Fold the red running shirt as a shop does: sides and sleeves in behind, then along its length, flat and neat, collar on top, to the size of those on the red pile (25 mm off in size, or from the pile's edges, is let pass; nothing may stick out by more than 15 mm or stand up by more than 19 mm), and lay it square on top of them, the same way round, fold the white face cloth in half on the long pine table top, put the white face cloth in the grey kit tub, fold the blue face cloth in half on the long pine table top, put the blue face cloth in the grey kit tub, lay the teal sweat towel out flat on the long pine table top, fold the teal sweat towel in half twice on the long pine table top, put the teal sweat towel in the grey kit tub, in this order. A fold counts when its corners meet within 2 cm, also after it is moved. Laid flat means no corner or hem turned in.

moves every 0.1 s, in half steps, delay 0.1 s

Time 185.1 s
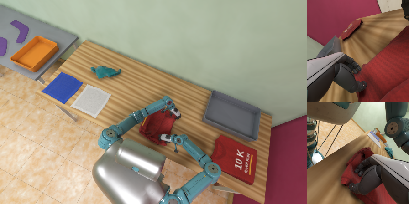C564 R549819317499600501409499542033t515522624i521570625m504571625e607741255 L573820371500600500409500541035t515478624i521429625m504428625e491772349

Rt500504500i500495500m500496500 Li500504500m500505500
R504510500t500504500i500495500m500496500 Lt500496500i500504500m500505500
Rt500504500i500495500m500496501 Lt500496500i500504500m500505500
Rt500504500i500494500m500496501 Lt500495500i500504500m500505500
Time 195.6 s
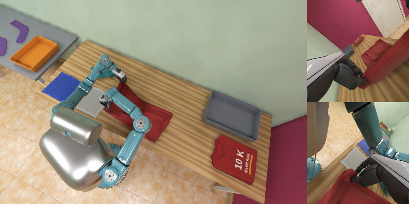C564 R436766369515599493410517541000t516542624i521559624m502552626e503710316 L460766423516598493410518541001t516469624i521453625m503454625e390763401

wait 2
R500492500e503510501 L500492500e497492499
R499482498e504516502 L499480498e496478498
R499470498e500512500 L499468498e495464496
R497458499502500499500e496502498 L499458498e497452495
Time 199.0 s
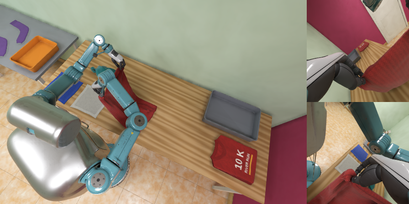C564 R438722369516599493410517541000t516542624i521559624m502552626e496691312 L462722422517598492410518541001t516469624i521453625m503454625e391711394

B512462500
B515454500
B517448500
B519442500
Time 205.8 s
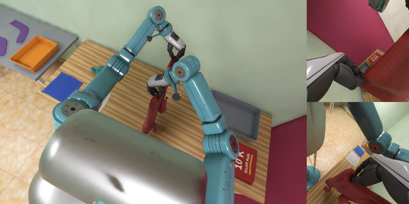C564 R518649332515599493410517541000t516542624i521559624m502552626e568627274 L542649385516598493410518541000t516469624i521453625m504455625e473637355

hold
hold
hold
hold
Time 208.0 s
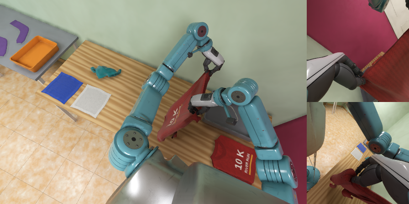C564 R560649312515599493410517541000t516542624i521559624m502552626e610627255 L584649366516598493410518541000t516469624i521453625m504455625e514637335

B503489500
hold
hold
hold
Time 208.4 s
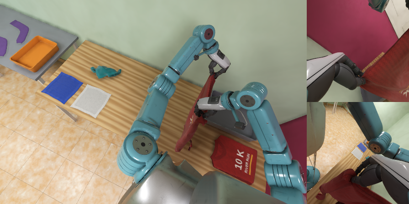C564 R567649309515599493410517541000t516542624i521559624m502552626e616627251 L591649363516598493410518541000t516469624i521453625m504455625e521637332

hold
hold
hold
hold
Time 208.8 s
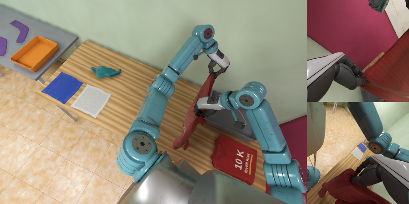C564 R566649309515599493410517541000t516542624i521559624m502552626e616627252 L590649363516598493410518541000t516469624i521453625m504455625e520637332

hold
hold
hold
hold
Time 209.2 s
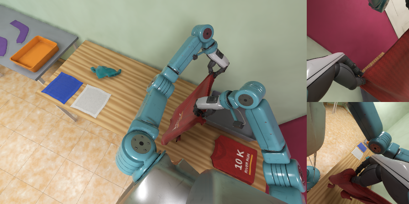C564 R566649309515599493410517541000t516542624i521559624m502552626e616627252 L590649363516598493410518541000t516469624i521453625m504455625e520637332

hold
R505500497 L505500497
R515500493e521494492 L515500493
R529502487501500502500e539492483 L529502487501500502500
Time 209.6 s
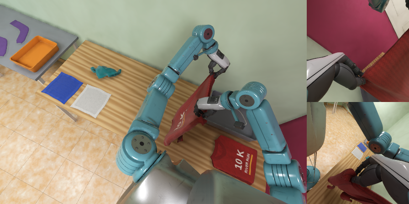C564 R567649309515599493410517541000t516542624i521559624m502552626e616627251 L591649363516598493410518541000t516469624i521453625m504455625e521637332

R543504479e553490475 L543504479502500503500
R558506472500500504500e565490465 L560506471503502505500
R569506467500502504500e572490456 L567506468503502505500
R571508466503502505500e567502452 L569506467503500505500
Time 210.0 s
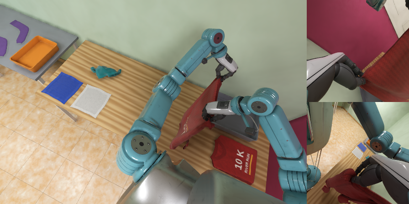C564 R576650304513599494410515541000t516542624i521559624m502552626e627625246 L600650358514599494410515542000t516469624i521453625m504455625e526636331

R566510467503500505500e555514452 L566508467502500503500
R563510469500500504500 L563510469502500503500
R558510472500500504500 L561510473503500505500
R554514474500500504500 L556512473503500505500
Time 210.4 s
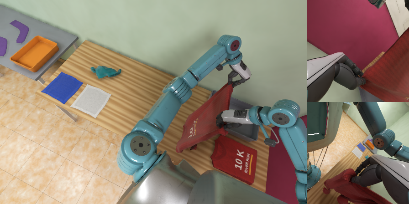C564 R589652299511599495410511542000t516542624i521559624m502552626e639627236 L613652352511599495410512542000t516469624i521453625m504455625e536632327

R554514474500500504500 L553512475502500503500
R553514475502500503500 L551516476502500503500
R549516477502500503500 L549516477503500505500
R546518479500500504500 L545518477
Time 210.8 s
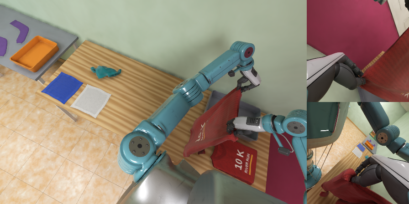C564 R601655293507600497410508542000t516542624i521559624m502552626e646631227 L625655347507600497410507542000t516469624i521453625m504456625e545627322

R541520480500500504500 L542518481502500503500
R535518484502500503500 L536518483502500503500
R525514487 L527514486502500503500
R516510492501500502500 L514510492
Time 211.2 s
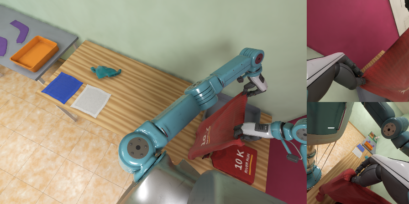C564 R610659289504600498409504542000t516542624i521559624m502552626e650634220 L634659342504600498410504542000t516469624i521453625m504456624e554618316

R508506498 L504504495501500502500e512478488
L500504500e503490493
R497502502 L499502503502500499500
R492506502 L495504508e494516509
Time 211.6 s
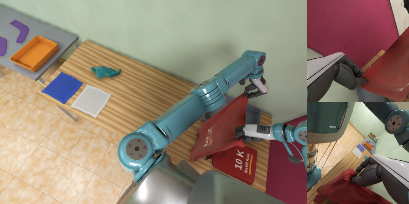C564 R611660288503600498409504542000t516542624i521559624m502552626e650635218 L635660342503600498409503542000t516469624i521453625m504456624e557612312

R487510506 L491508508500500500500e483532518
R482512509 L482512509
R477514512 L476516510499500498500
R471518513499500498500 L469520514
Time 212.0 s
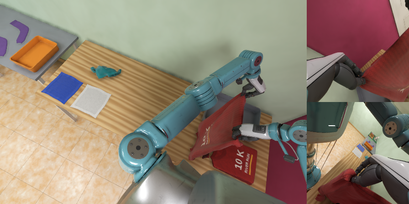C564 R608662289504600499409504542000t516542624i521559624m502552626e649636219 L632662343503600499409503542000t516469624i521453625m504456624e554618316

R467520515 L467520515
R464522517 L464522517497500499500
R463522516499502498500 L462524518
R461524517 L459524518499500498500
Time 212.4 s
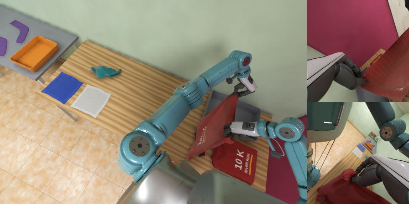C564 R601667293504600498409505542000t516542624i521559624m502552626e646638223 L625667347504600498409505542000t516469624i521453625m504456624e546629320

R459522520501500497500 L458522519
R455522523 L454522521498500497500
R452524522499500498500 L454522521
R450526521498500497500 L452526522498502497500
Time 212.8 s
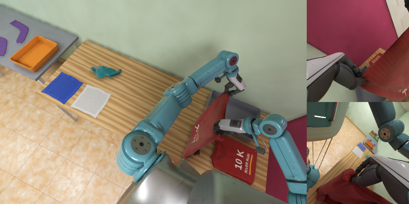C564 R592672297506600497410507542000t516542624i521559624m502552626e641640228 L616672351506600497409507542000t516469624i521453625m504456624e538637324

R451528523 L452528525
R451530523499500498500 L450532526499500498500
R449534524499500498500 L449534524499500498500
R447536525501500497500 L449538524498500497500
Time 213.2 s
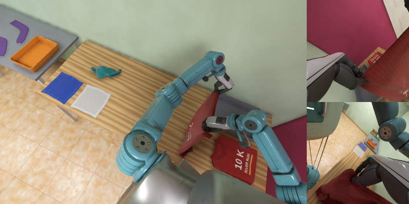C564 R582678302508600496410509542000t516542624i521559624m502552626e634642234 L606678356508600496410509542000t516469624i521453625m504456624e530643326

R449540524501500497500e463504527 L449540524
R452540522499500498500e469496526 L451540523499500498500
R456536520499500498500e473486526 L456536520
R464530517e477486521 L465532516499500498500
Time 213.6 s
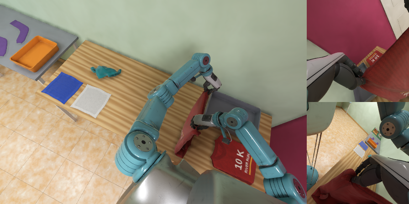C564 R571687307510599495410511542000t516542624i521559624m502552626e626643240 L595686360510599495410511542000t516469624i521453625m504456624e522648327

R473524514e483484518 L473524514
R484518508e491488512 L482518509
R489508505502500499500e495490508 L489510505
Re498496504
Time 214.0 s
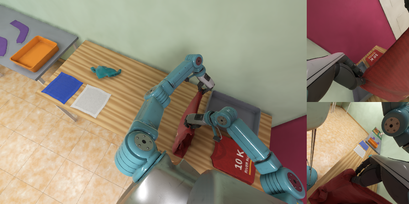C564 R566691309511599495410512542000t516542624i521559624m502552626e622640244 L590691363511599495410512542000t516469624i521453625m504456624e518649327

R498500501 L498500501
hold
hold
hold
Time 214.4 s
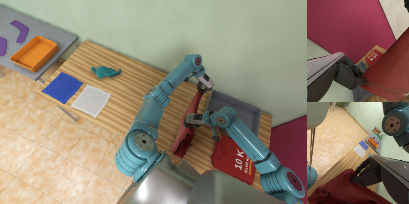C564 R566691309511599495410512542000t516542624i521559624m502552626e622639244 L590692363511599495410512542000t516469624i521453625m504456624e517650327

hold
hold
hold
hold
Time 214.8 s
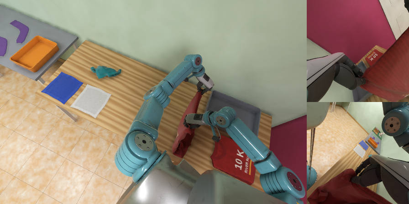C564 R566691309511599495410512542000t516542624i521559624m502552626e622639244 L590692363511599495410512542000t516469624i521453625m504456624e517649327

hold
hold
hold
hold
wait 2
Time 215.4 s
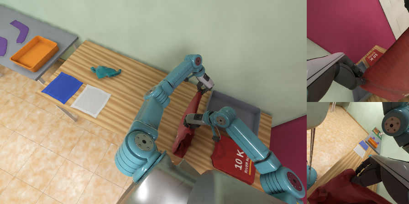C564 R566691309511599495410512542000t516542624i521559624m502552626e622639244 L590692363511599495410512542000t516469624i521453625m504456624e517649327

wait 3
B499503500
B496514500
R497500499 B491530500
B487542500
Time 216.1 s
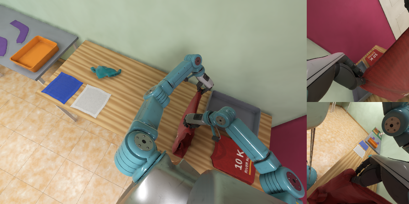C564 R565691310511599496410511542000t516542624i521559624m502552626e620639245 L589691364510599495410511542000t516469624i521453625m504456624e515649328

B485548500
B486546500
B489536500
B493521500
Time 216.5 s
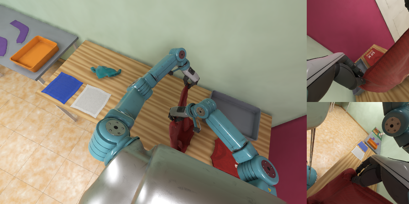C564 R544692320511599495410512542000t516542624i521559624m502552626e602639254 L568692374511599495410512542000t516469624i521453625m504456624e497649337

hold
hold
hold
hold
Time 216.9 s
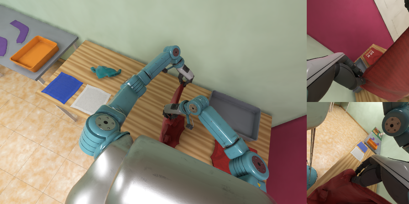C564 R540692322511599495410512542000t516542624i521559624m502552626e596639256 L564692375511599495410512542000t516469624i521453625m504456624e492650339

hold
hold
hold
hold
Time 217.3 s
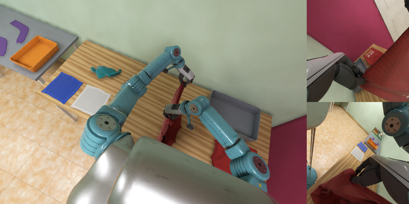C564 R540691321511599495410512542000t516542624i521559624m502552626e597639256 L564692375511599495410512542000t516469624i521453625m504456624e492649339

hold
hold
hold
hold
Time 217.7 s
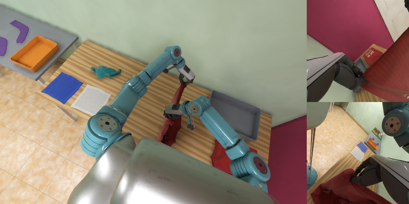C564 R541691321511599495410512542000t516542624i521559624m502552626e597639256 L565691375510599495410512542000t516469624i521453625m504456624e492649339

R500504500e497510499 L502504499
R502516499e492532495 L502516499e503518498
R500532500e490556495 L500530500e505536497
R498544501e487568494 L498544501e504548495
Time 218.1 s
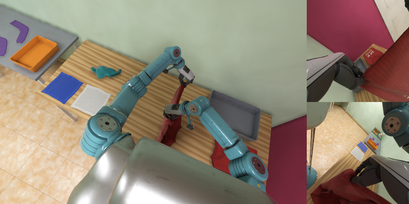C564 R541693321511599495410512542000t516542624i521559624m502552626e596642256 L564693375511599495410512542000t516469624i521453625m504456624e492651339

R498554501e487572494 L500554500e506552494
R500554500e489566493 L500556500e506550494
R502546499e492558495 L500548500e503546498
R502542499e493554497 L500542500e502544499
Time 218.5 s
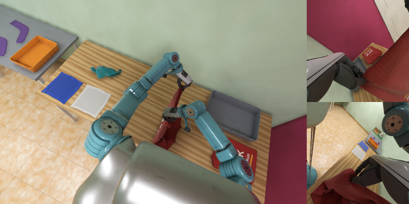C564 R540704321511599495410512542000t516542624i521559624m502552626e593657255 L564704375511599495410512542000t516469624i521453625m504456624e494661338

R499540498e495552499 L500540500e502544499
R498542501e493552497 L500542500e502546499
R500542500e492554498 L500542500e502546499
R500540500e492554498 L502540499e502546499
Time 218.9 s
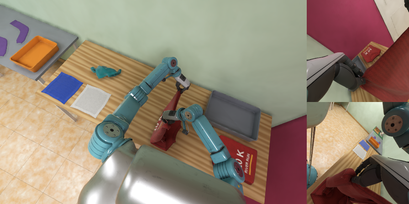C564 R540713321511599495410512542000t516542624i521559624m502552626e592668254 L564713375511599495410512542000t516469624i521453625m504456624e494671337

R500530500e493550500 L502530499e502544499
R500514500e493532500 L500514500e502526499
hold
hold
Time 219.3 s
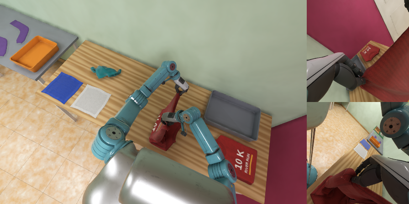C564 R541719321511599495410512542000t516542624i521559624m502552626e591678254 L564719375510599495410512542000t516469624i521453625m504456624e494679337

hold
hold
hold
hold
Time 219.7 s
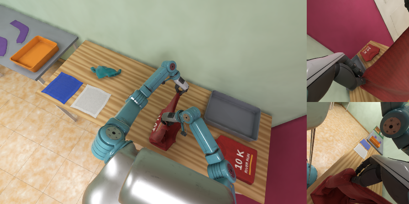C564 R540719321511599495410512542000t516542624i521559624m502552626e590678254 L564719375511599495410512542000t516469624i521453625m504456624e494679337

B499504500
B495515500
B490531500
B487543500
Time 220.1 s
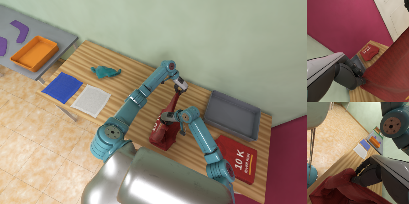C564 R539719322511599495410512542000t516542624i521559624m502552626e588678255 L563719376510599495410511542000t516469624i521453625m504456624e492679338

B485548500
B486545500
B489535500
B494519500
